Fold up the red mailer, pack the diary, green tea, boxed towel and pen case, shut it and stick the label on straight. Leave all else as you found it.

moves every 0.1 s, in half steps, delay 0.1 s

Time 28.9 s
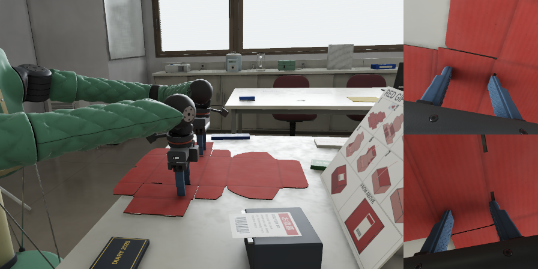C516 R485591445502600506517494598055e382532365 L497591520499600493483493402055e441555635

L497508499
hold
R501508497 L499508498
R507506497 L506508499
R514506498 L514506498e507502488
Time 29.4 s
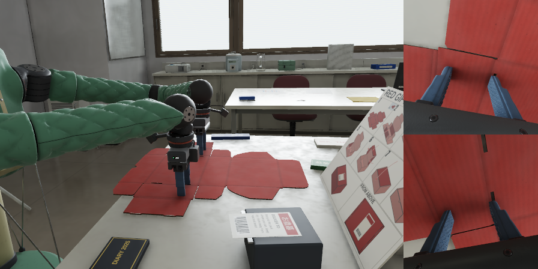C516 R485591445501600506517494598055e383532366 L497591520499600494483494402055e442555635

R518504496 L520506495
R518498496 L519498498
R513478496 L513478498
R515462490 L519462502
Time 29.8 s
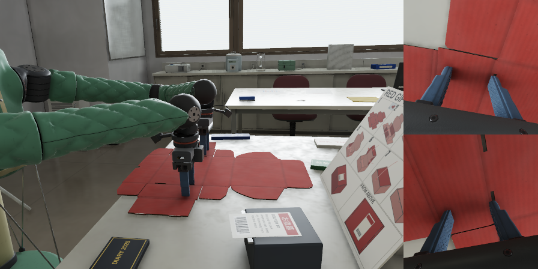C516 R488591444501600506517494598055e384532368 L500591519499600494483494402055e443554633

R540460472 L547462511
R562476459 L572478516
R568498461 L578498514
R555516471 L562514508
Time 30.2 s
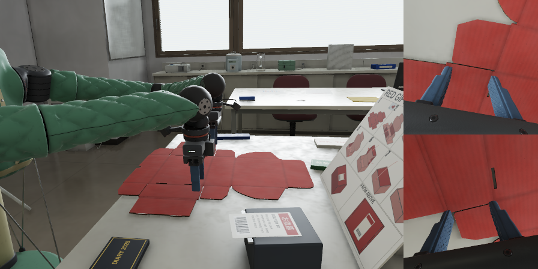C516 R495586440501600506517493598055e387530370 L508586521499600493483493402055e445552631

R528532484 L532530502
R506536495 L506534499e506514484
R497524499 L496522497e502512490
Le504506489
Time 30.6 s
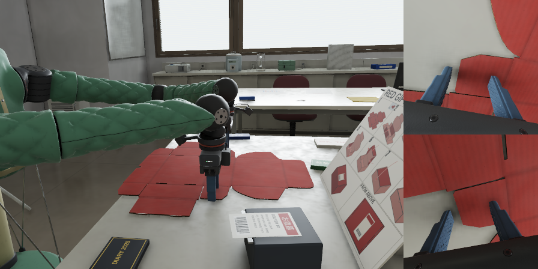C516 R504591435501600507517493598055e390533374 L519592522498600493483493402055e446554628

hold
hold
R498504510 L494506487
R501502520 L492504479
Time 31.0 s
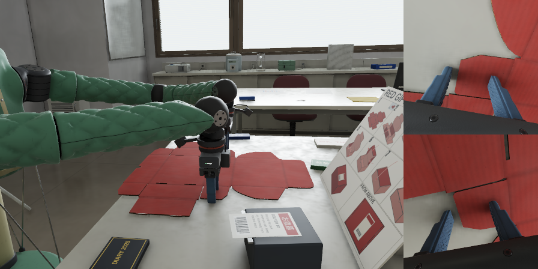C516 R504592435501600506517494598055e390533375 L519592522499600493483493402055e446553628

R499498521 L492500479
R499492512504500498500 L494492487
R497480504510500497500 L494482492490500503500
R497468504518500496500 L494468492481500502500
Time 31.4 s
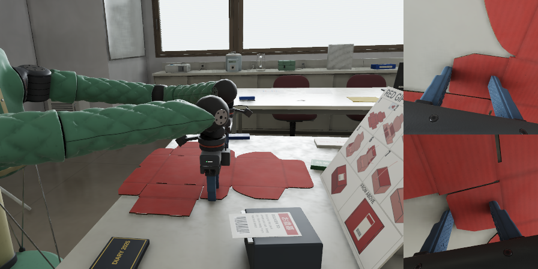C516 R505592438501600506517494598056e391533376 L518592520499600494483494402056e447553626

R496454511527500496500 L492454488473500504500
R498448519531500494500 L493448481469500504500
R503452530529500495500 L492454470471500505500
R505462538521500497484 L491462462478500504483
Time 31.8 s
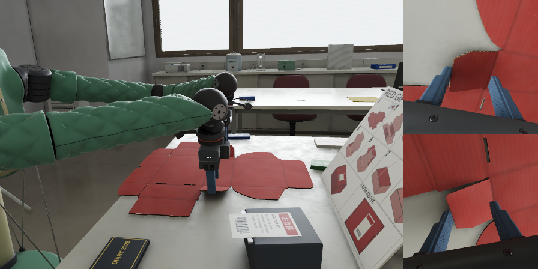C516 R504586438503598518517482597056e388534372 L518585519497598482484481403057e445554630

R506472546513500498500 L489470454
R507478552508500498468 L488476448492502502468
R508492563 L487490435e522506454
R510510566e532512543 L485512432
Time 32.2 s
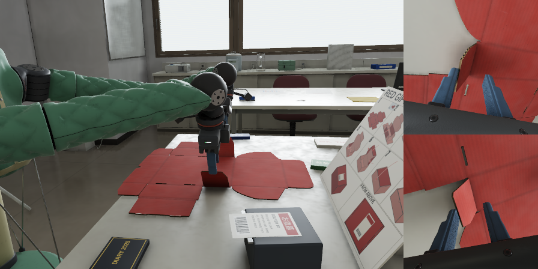C516 R505575443506596528517472594038e389532374 L517575514496596471484471406038e446552627

R510526571509498500500e529520542 L485526427495500503500
R510542573511500499500 L484542425490500503500
R509564560516500497500 L487566435484500503500
R507572548520500495500 L489578450480500505500
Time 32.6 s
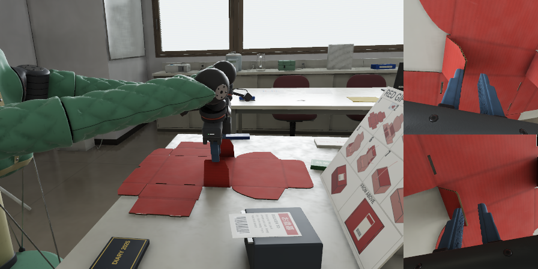C516 R508575459505595532516467593025e394533381 L514574499495594467484467407025e450554619

R500544533515500495500 L489544468486500502500
R493522517 L488522484
R492486497496500500500 L492486502503500496500
R492452479488500503500 L498452519510500497500
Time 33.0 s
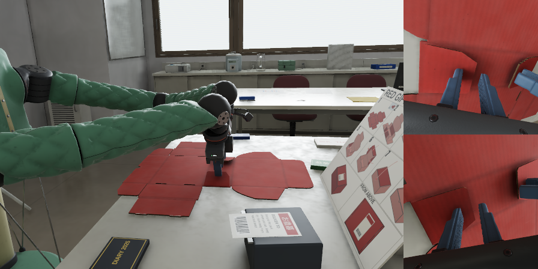C516 R509587466508591541515458590025e394543382 L513587492493591459485458410025e449562618

R492428455481500502500 L506430544519500498500
R485428432475500503516 L508428567527500496516e511446504
R469438408471500505500 L502438592531500494500e501446524
R450452395471500505523 L488452614529500495521e487458546
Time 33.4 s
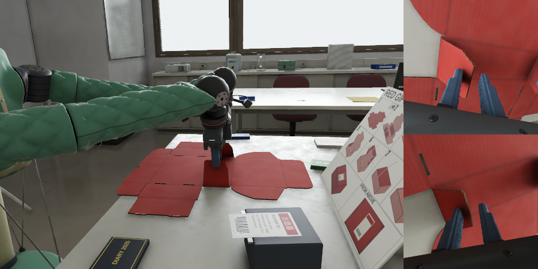C516 R508576458506595529516470594025e393532380 L514576500495595470484470406026e450554619

R423482386476500505500 L466482632522500496500e466478576
R401508381482500504507 L445508644519500498508e446488601
R392528386487500504500 L435528642515500499500
R393538392488500503500 L434538631513500498500
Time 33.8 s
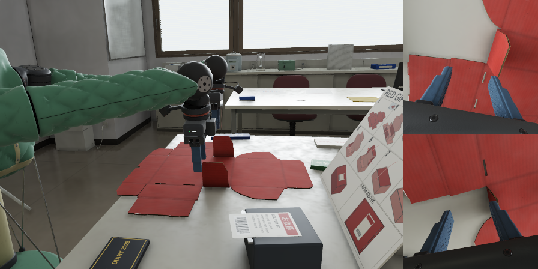C516 R493572435503599512517487598055e382524365 L508572526498599486483486402055e442546637

R406564423492500502500 L438562601508500498500
R426582458 L444582564504500500500
R458582482 L466580530
R483564493 L486562509
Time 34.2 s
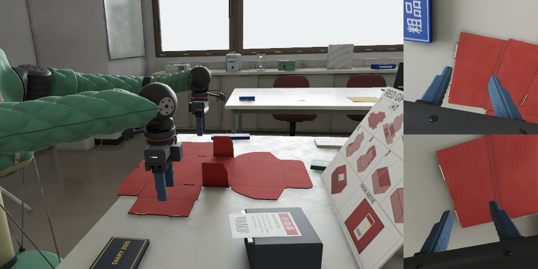C516 R476581420503600507517493598055e365529349 L497581546500600492483492402055e427547656

R498534501 L496534495
R499510507 L496510491
R500502513 L495504485
R500502518 L495502480
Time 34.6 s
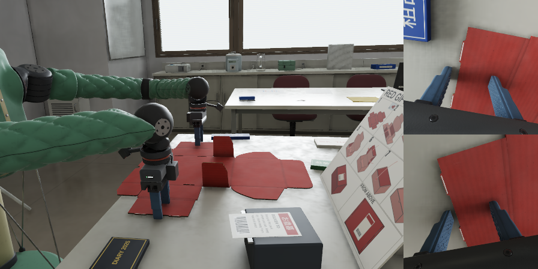C516 R473592418502600506517494598055e364533348 L494592549500600494483494402056e426549658

R501498515 L493498481
R500490509 L496492487
R499476507e511490508 L496478491e509494491
R499460512 L496460487
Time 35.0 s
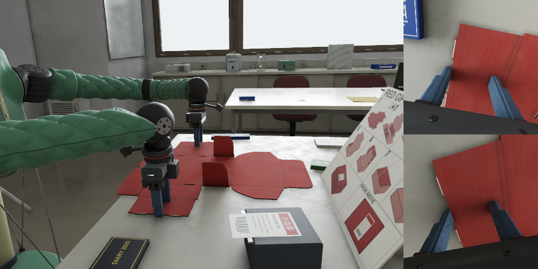C516 R473592420501600505517494598056e365533349 L494592547499600494483494402056e427549656

R500444522 L491444477
R503438534 L490436465
R507438552 L490438447
R508450554 L489448445
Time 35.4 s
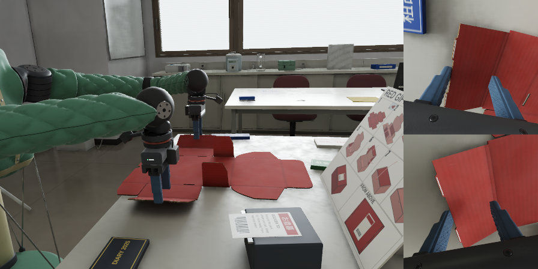C516 R473584422501600505517495598057e367527350 L494584545499600494484494402057e429546654

R497482495 L499480503
R487510431 L510508566
R485512427 L509510569
R491496471502500499500 L500496529
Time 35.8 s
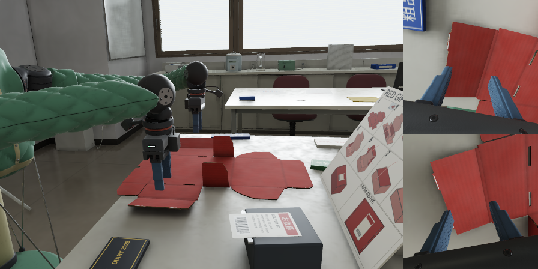C516 R473578422501600506517494598055e366526350 L494578545499600494483494402055e429545655

hold
hold
R499498498
hold
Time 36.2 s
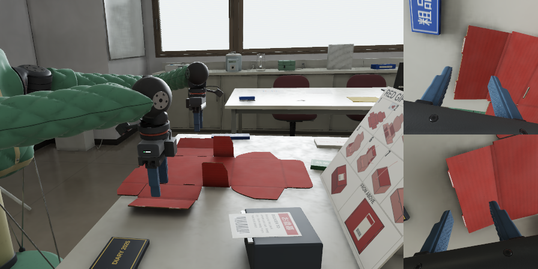C516 R473578418501600506517493598055e364526348 L494578549499600493483493402055e427545657

hold
R496496497
hold
hold
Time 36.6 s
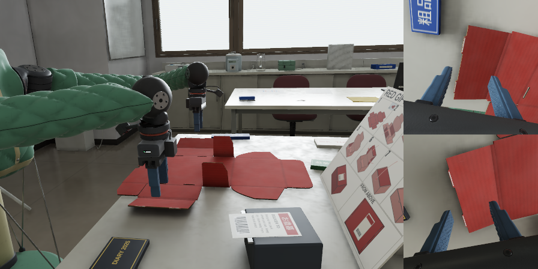C516 R472577418501600507517493598055e364526348 L494578549499600493483493402055e427545657

hold
R455480522 L449480491
R414466548e476488483 L401466479e489488514
R398470573e483486488 L378468459
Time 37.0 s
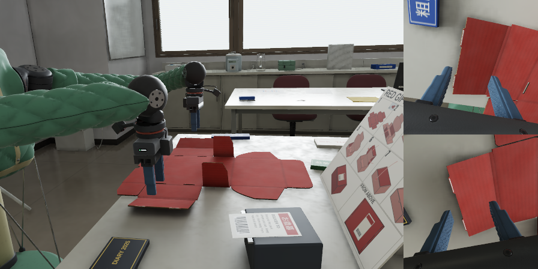C516 R467576421501600506517493598055e362526347 L488576548499600493483493402055e426544658

R415490585 L390488442
R436516588501498502500 L409514435
R450534581 L426532438
R468560558 L451558453
